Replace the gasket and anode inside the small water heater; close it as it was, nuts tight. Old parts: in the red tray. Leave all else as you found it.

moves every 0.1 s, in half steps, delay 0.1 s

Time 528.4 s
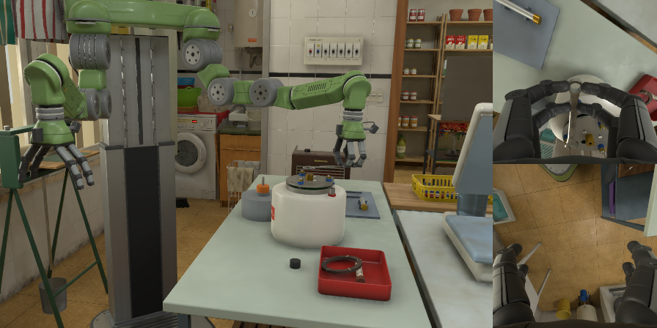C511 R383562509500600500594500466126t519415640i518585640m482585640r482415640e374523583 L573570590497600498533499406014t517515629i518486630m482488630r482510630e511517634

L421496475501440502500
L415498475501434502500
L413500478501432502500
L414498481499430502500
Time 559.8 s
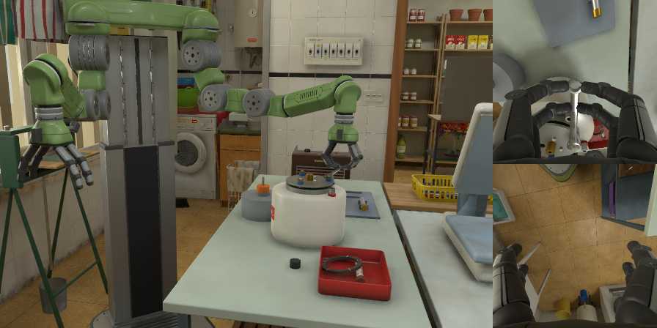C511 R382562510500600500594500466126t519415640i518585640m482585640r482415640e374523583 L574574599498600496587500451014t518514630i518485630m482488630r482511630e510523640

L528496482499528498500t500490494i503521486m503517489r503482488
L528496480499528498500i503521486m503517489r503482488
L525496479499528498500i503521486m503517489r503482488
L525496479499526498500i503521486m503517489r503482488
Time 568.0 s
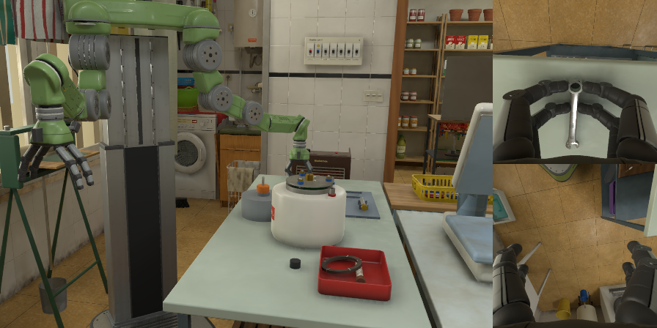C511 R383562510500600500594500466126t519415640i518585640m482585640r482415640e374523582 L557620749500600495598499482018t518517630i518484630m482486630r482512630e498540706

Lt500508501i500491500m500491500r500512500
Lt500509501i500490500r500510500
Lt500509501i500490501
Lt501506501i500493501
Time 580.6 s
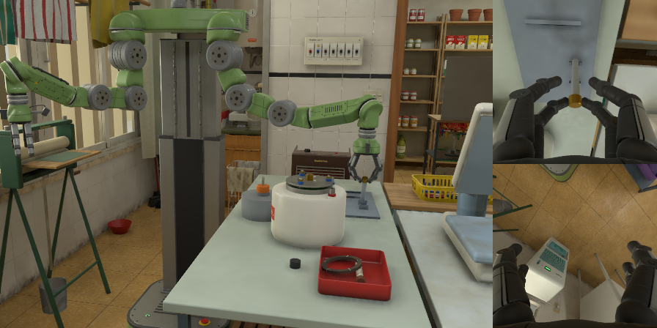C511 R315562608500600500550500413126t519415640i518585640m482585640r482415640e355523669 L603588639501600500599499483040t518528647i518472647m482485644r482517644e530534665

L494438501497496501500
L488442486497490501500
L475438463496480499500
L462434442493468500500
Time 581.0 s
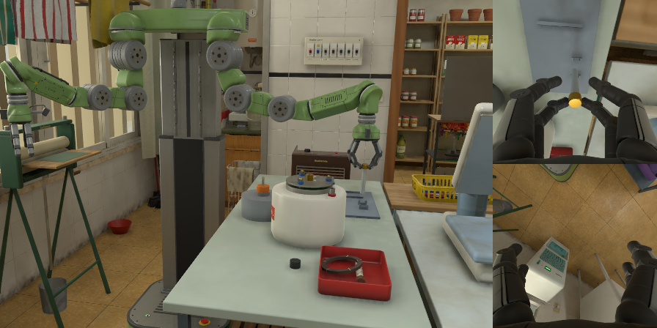C511 R315562608500600500550500413126t519415640i518585640m482585640r482415640e355523669 L600575636501600498600498491040t518528647i518472647m482488643r482513643e530530664

L450428431488460499500
L444424427488458499500
L451438441490466500500
L473466472494482501500
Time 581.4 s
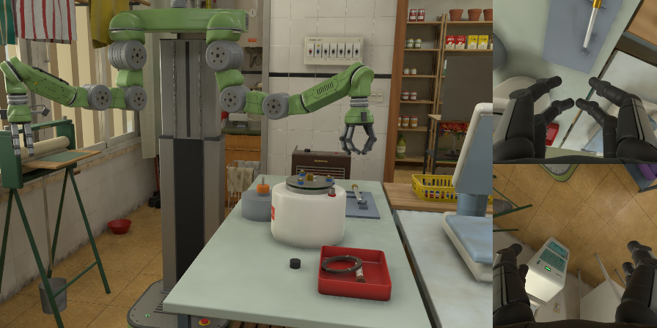C511 R315562608500600500550500413126t519415640i518585640m482585640r482415640e355523669 L591561622504600491599497517040t518528647i518472647m482492641r482509642e526528661

Le490482500
Re498502499 Le495482504
L500500503
hold
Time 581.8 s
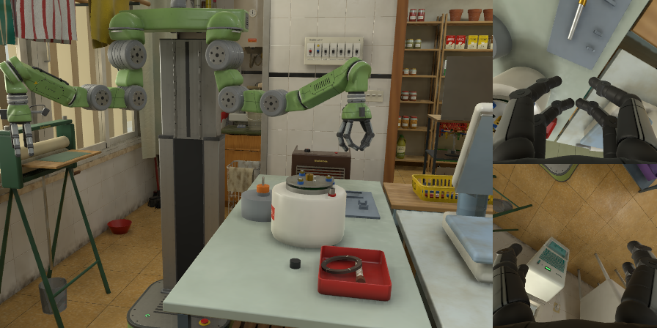C511 R315562608500600500550500413126t519415640i518585640m482585640r482415640e355523669 L589559620504599490598498521040t518528647i518472647m482492641r482509642e523525660

hold
hold
hold
hold
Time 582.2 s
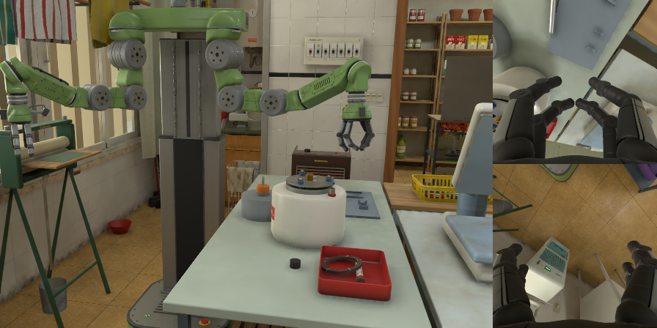C511 R315562608500600500550500413126t519415640i518585640m482585640r482415640e355523669 L589559620504599490598498521040t518528647i518472647m482492641r482509642e524525660

hold
hold
hold
hold
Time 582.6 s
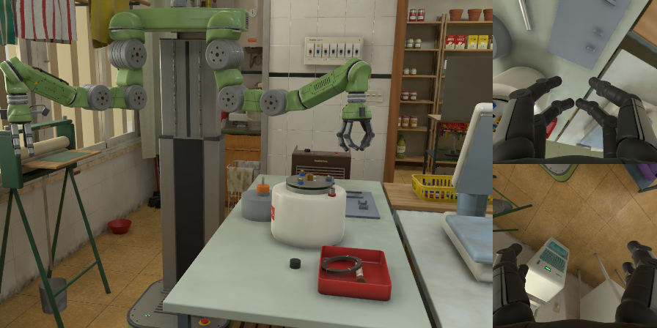C511 R315562608500600500550500413126t519415640i518585640m482585640r482415640e355523669 L589559620504599490598498521040t518528647i518472647m482492641r482509642e524525660

hold
hold
hold
hold
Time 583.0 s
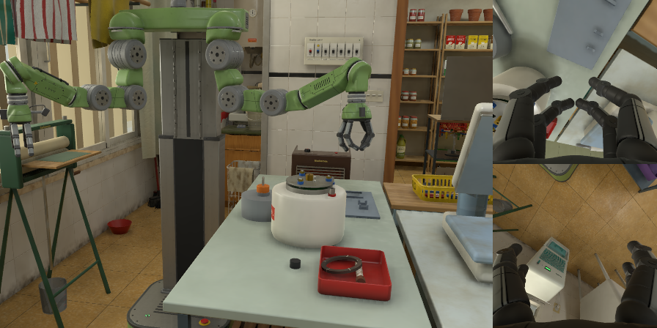C511 R315562608500600500550500413126t519415640i518585640m482585640r482415640e355523669 L589559620504599490598498521040t518528647i518472647m482492641r482509642e524525660

hold
hold
L502502526504506501500m500480505r500519505
L508504552512512501500
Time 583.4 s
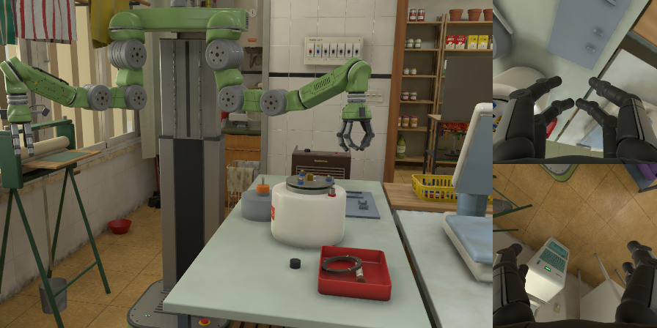C511 R315562608500600500550500413126t519415640i518585640m482585640r482415640e355523669 L590560622504600491598498519040t518528647i518472647m482489642r482512643e523525660

L512506577519518501500
L514508592522522500500
L513510604523526502500
L515508605525526503500
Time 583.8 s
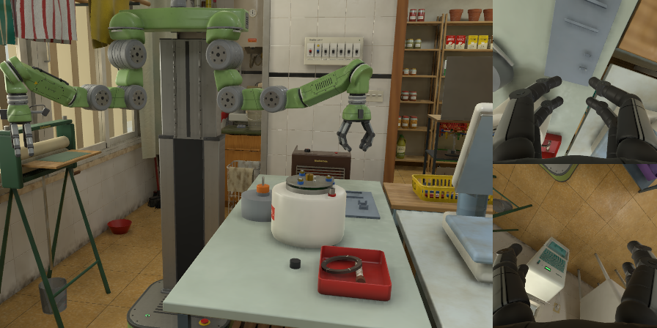C511 R315562608500600500550500413126t519415640i518585640m482585640r482415640e355523669 L593562640502600505600497504040t518528647i518472647m482473646r482528647e523522666

L515508601526524501500
L514508592524522500500
L511508576519518501500
L508504555513514502500
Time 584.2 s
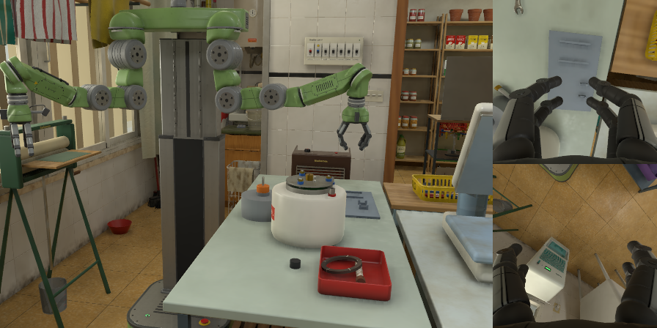C511 R315562608500600500550500413126t519415640i518585640m482585640r482415640e355523669 L596564660504598521599499487040t518528647i518472647m482473646r482528647e522520670

L503502531507508500500
hold
hold
hold
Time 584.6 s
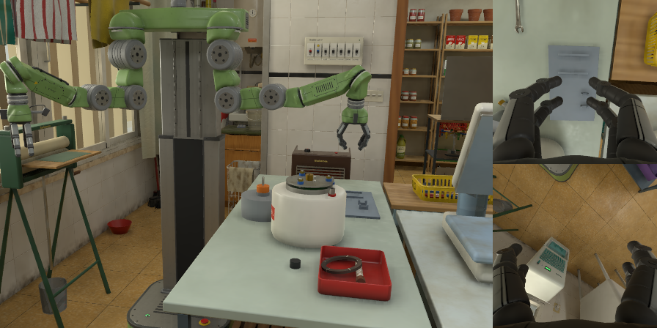C511 R315562608500600500550500413126t519415640i518585640m482585640r482415640e355523669 L596564664504597524599500483040t518528647i518472647m482473646r482528647e522521671

hold
B503497506
B509493516
B517488529
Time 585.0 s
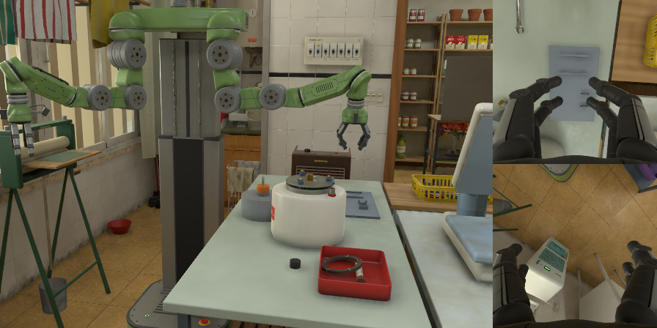C511 R316562605500600499552500414126t519415640i518585640m482585640r482415640e355523666 L596564666503597524599500485040t518528647i518472647m482473646r482528647e521521671

R494504498 B523484540
B529480550
B535476559
B540474567
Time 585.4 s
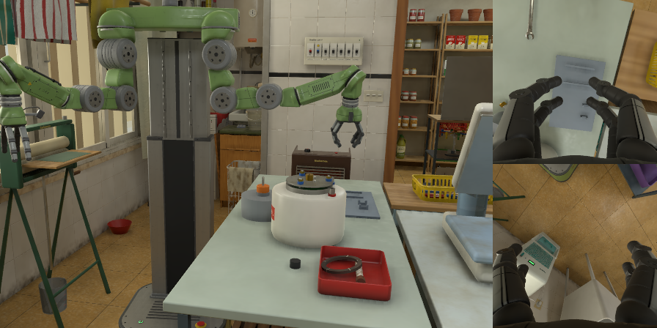C511 R322562579500600500563500423126t519415640i518585640m482585640r482415640e352524645 L591564680500597524600500500040t518528647i518472647m482473646r482528647e516521674

B542472573
B545471576
B546470578
B546470579
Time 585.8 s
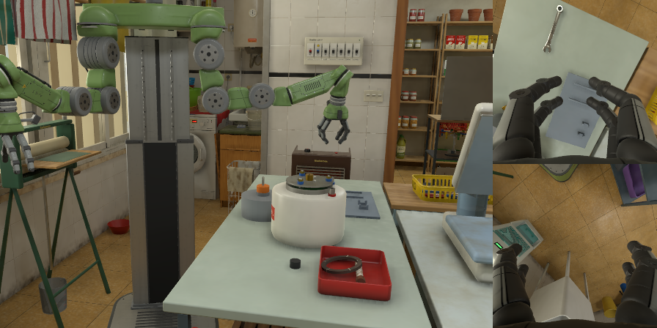C511 R337562546500600500577500436126t519415640i518585640m482585640r482415640e353523621 L581564696496597524598500519040t518528647i518472647m482473646r482528647e510521677

B545470578
B544471574
B540473568
B536476561
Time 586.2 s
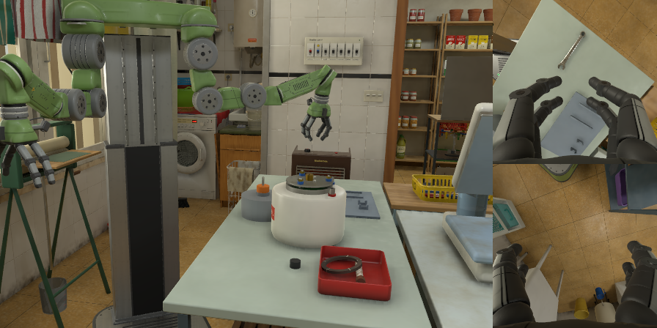C511 R365563508500600500591500458126t519415640i518585640m482585640r482415640e364523582 L564564715490597522590500543040t518528647i518472647m482473646r482528647e499521679

B531479554
B525483544
B518487533
B512492521
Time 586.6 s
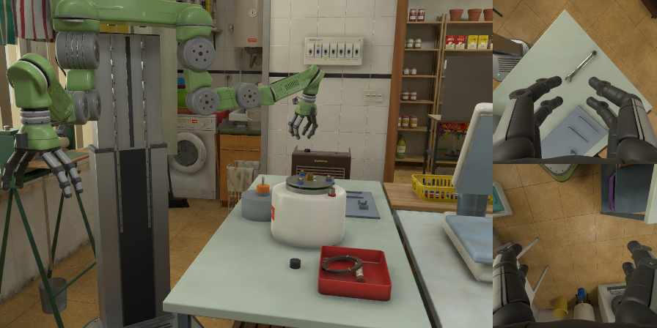C511 R383563492500600500595500469126t519415640i518585640m482585640r482415640e371523567 L554564723487597521584500554040t518528647i518472647m482473646r482528647e495521679

B505496510
B502496507
B504491514
B508484526
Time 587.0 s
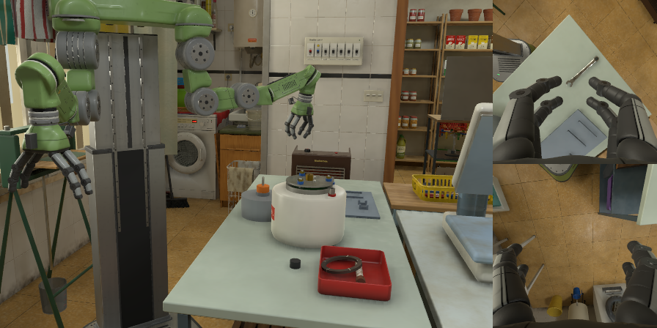C511 R390562489500600499596500474126t519415640i518585640m482585640r482415640e375523561 L550564727486597520582500558040t518528647i518472647m482473646r482528647e492521679

B511477538
B515471549
B518466558
B521462566
